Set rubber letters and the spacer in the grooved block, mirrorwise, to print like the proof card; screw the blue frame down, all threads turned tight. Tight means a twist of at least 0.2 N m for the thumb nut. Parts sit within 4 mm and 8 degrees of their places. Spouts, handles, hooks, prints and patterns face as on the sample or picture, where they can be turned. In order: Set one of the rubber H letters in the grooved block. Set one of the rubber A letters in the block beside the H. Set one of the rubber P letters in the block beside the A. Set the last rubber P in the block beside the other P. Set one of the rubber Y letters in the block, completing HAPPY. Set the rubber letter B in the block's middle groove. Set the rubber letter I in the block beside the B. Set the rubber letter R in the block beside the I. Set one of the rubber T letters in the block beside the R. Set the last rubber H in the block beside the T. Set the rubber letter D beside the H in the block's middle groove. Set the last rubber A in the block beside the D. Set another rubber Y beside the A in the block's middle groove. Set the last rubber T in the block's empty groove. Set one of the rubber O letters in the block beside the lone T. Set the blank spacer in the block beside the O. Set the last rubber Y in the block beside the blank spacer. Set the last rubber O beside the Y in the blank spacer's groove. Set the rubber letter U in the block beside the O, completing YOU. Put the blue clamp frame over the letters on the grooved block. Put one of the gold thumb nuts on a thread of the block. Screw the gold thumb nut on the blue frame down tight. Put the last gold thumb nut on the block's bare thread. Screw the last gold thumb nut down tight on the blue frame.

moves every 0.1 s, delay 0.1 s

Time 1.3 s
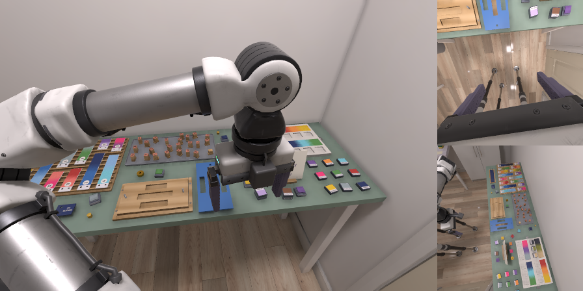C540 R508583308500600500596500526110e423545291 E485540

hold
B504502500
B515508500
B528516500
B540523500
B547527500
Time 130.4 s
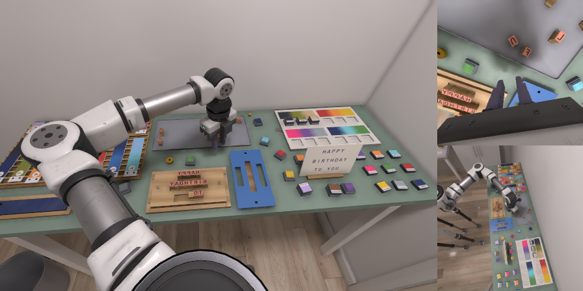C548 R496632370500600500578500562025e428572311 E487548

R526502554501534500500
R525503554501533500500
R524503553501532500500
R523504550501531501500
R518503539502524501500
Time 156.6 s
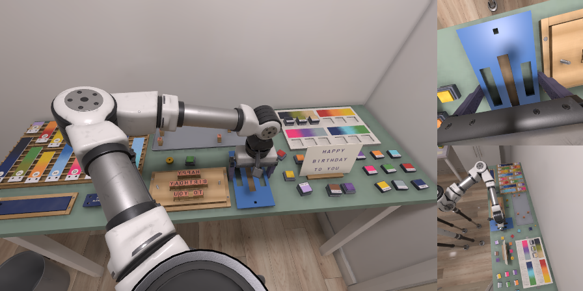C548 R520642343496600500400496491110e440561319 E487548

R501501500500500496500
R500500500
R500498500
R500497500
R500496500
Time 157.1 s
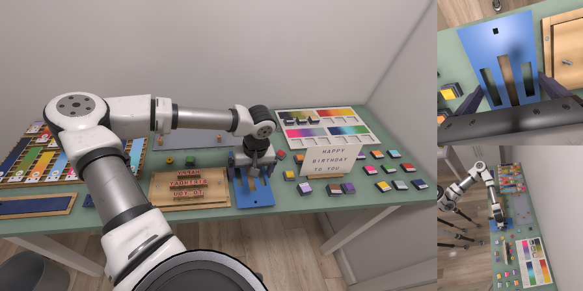C548 R520642343500600500400500491110e437562317 E487548

R500496500500500500490
hold
hold
hold
R500498500
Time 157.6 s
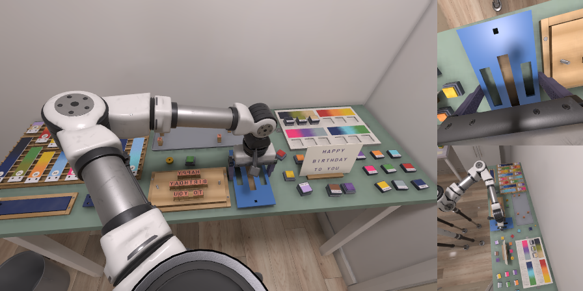C548 R520641343500600500400500491110e437562316 E487548

R500490500
R500482500
R499478499
R496479499500501500500
R490486498500507500500
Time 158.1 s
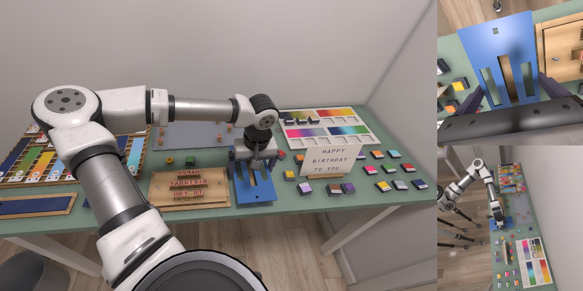C548 R519633343500600500400500492109e436558315 E487548

R483493496500516500500
R470496494500528500500
R460497492500538501500
R456498491500542500500
R455498491500543500500
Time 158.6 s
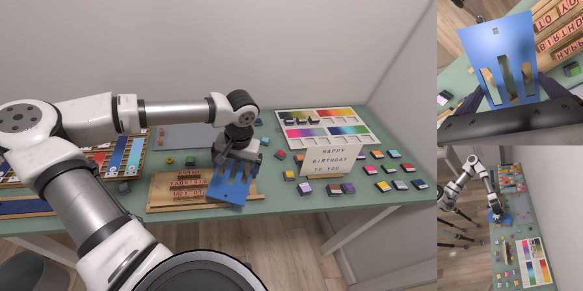C548 R505630339500600500408500538109e426558305 E487548

R454500490500543501500e471512460
R455502490500544501500
R456504491500544500500
R458505492500541500500
R466505493500532501500
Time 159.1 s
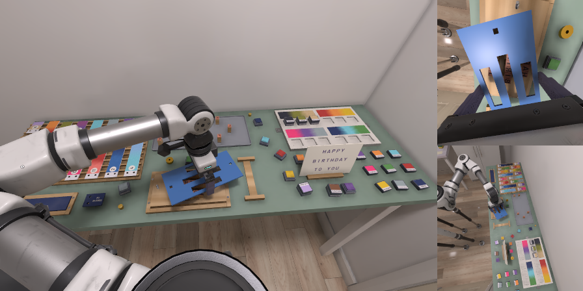C548 R480630334500600501464500593109e410564282 E487548

R477504495500522501500
R489505497500512500500
R497506499500504500500
hold
hold
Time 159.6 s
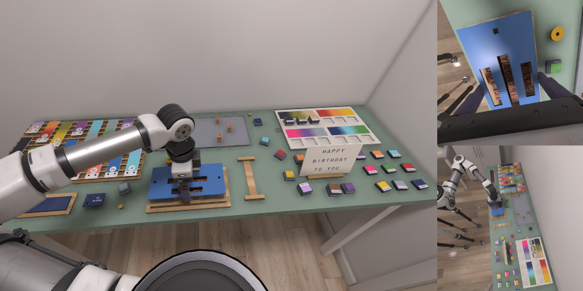C548 R472633332500600501491499600109e406568272 E487548

hold
R500500500
R500502500
R500505501501500501500
R501506501
R501505500501500501500
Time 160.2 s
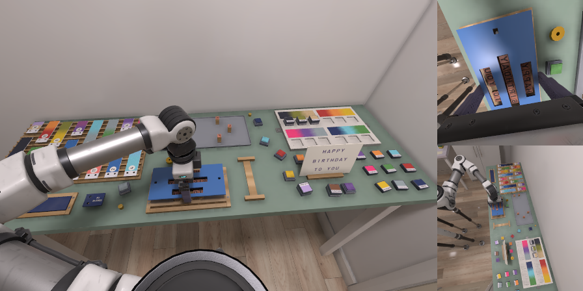C548 R472635333499600501491498600109e406568272 E487548

R500504500
R500504500
R500505500
R500506500
R500506500
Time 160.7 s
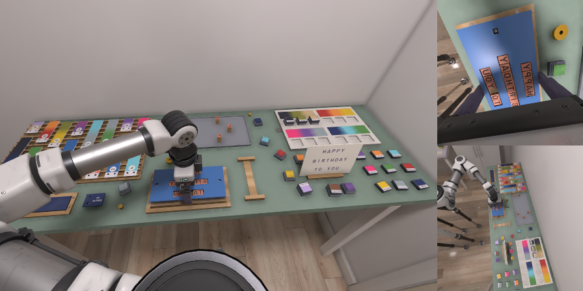C548 R472638332498600502491498600109e406569273 E487548

R500505500
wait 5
R500500500500500500510
hold
R498500500
R494499500
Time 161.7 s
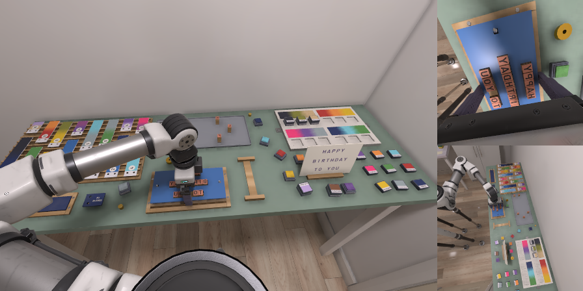C548 R472639333498600502491498600109e406570273 E487548

R488499499
R481500498
R471500498
R462499497
R458499497
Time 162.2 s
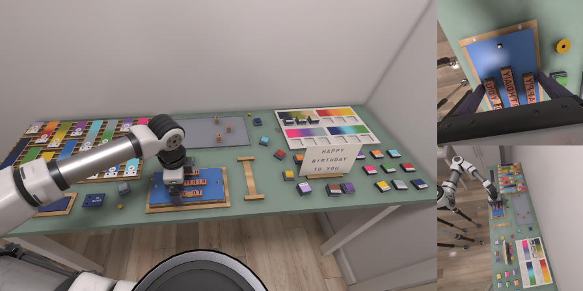C548 R464639332499600502492498600110e404570267 E487548

R453499497
R457498497e497499472
R465497498e498500478
R475492499e499497484
R485483499
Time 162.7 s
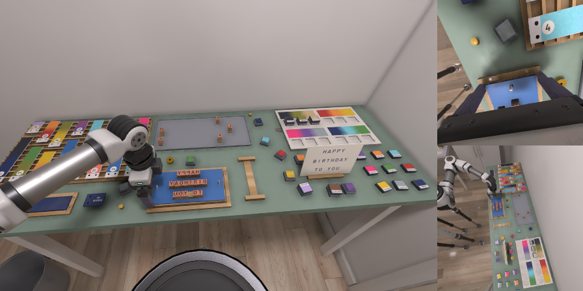C548 R444638330499600502491498600110e402570251 E487548

R492477499
R497475500
R500479502500497500460
R502489506500490500460
R505498512500479500460
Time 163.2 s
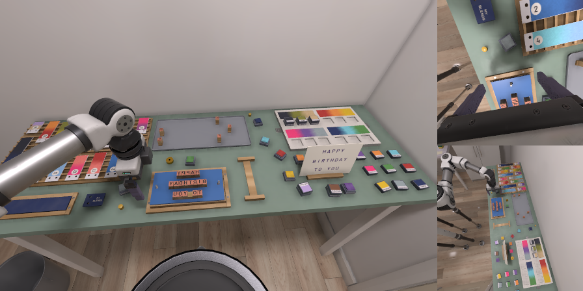C548 R441627331498600502488498599110e403565248 E487548

R509503520499465500500
R511505526499456499460
R512508528500451499460
R512510529500449499469
R512511529500449499500
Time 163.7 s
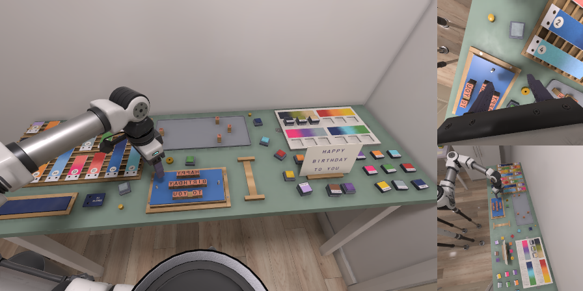C548 R446629343499600500424499565070e405562262 E487548

R512512529501449500500
R512514528501451500500e508505529
R510514524501458500500e507508525
R507511517501470500500e505506517
R504507509501482500500e503502509
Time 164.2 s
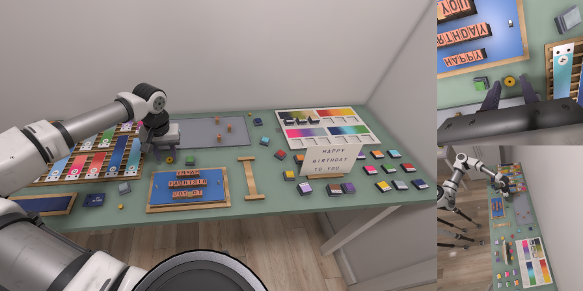C548 R452636357500600500401499485040e409563279 E487548

R502503504
hold
hold
R499504500
R498508500
R498512500
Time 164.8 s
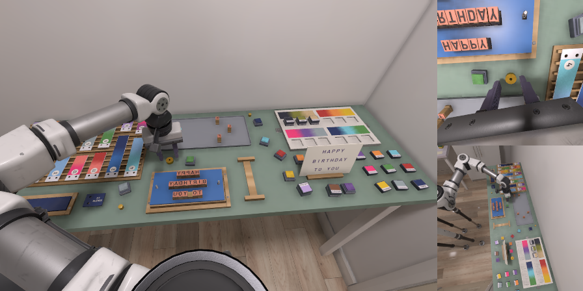C548 R453638359500600500403500475040e410564282 E487548

R499513500
R500510500
R501506500500500500473
hold
R500501500
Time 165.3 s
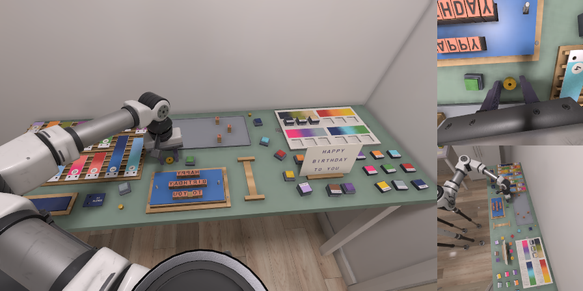C548 R452643359500600500403500475040e409567282 E487548

hold
hold
hold
R500499500
R500491500
R500483500
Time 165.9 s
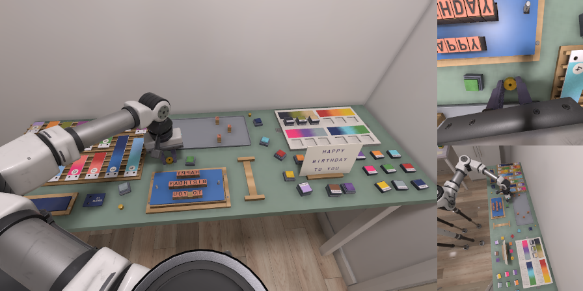C548 R452644359500600500403500475025e409567282 E487548

R500481499
R500483498500499500500
R499487495500492500500
R499490491500483499500
R499489484500469499500
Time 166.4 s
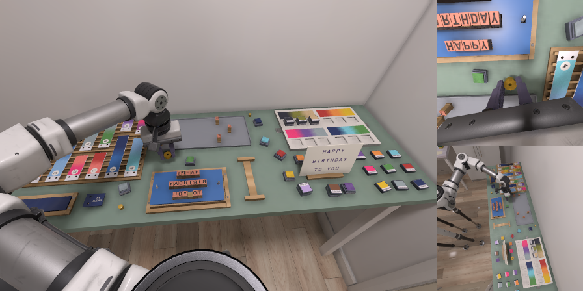C548 R452635358500600500404500470025e409562280 E487548

R499487478499456500500
R498487474499448500500
R498489473499445500500
R499492473500445500500e498487475
R499495473500445500500e494501474
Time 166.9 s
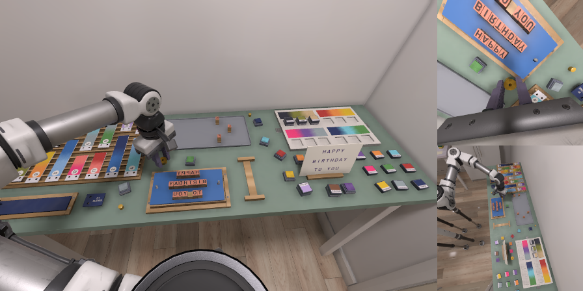C548 R451629346500600500455500410025e408553269 E487548

R498498474499446499500e495500475
R498500476499450499500e499491478
R499502482499462500500e501490484
R499503488500476500500
R500502495500488500500
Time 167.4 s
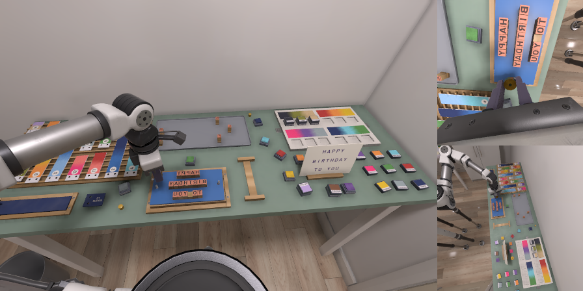C548 R451628333500600500544500410025e407550257 E487548

hold
R500500500
hold
hold
R499501499
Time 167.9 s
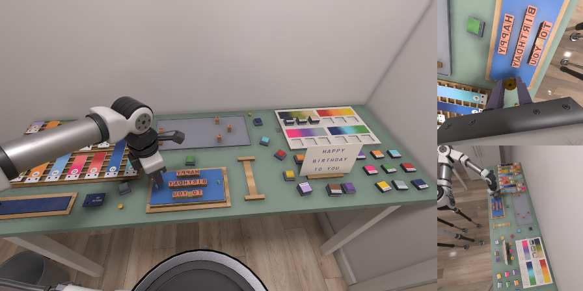C548 R451628332500600500553500415025e407549256 E487548

R497503498
R496503498
R496503498
R496504498
R496504498
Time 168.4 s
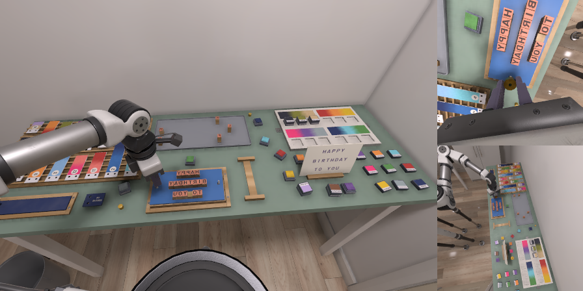C548 R449630331500600500553500415025e407549254 E487548

R497504498
R498504499
R500505500
R500506500
R500506500
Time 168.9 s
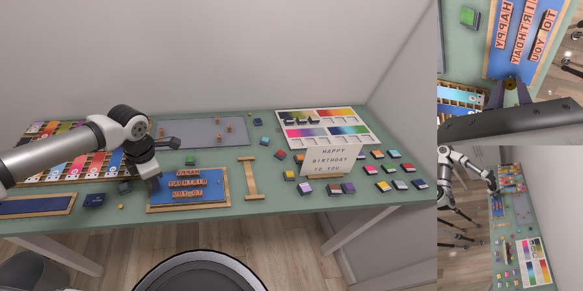C548 R448632330500600500553500415025e406551254 E487548

R500505500
R501505500
R501505500
R500505500
R500505500
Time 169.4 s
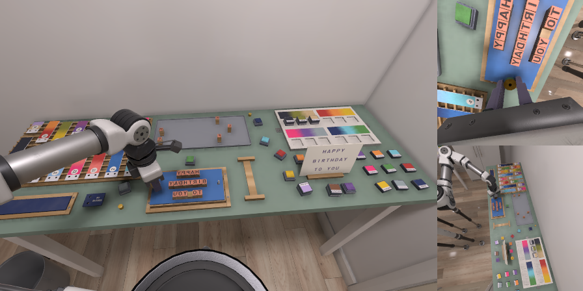C548 R448635330500600500553500415025e406552255 E487548

R500505500
R500504500
R500502500
hold
hold
R500502500500509500500
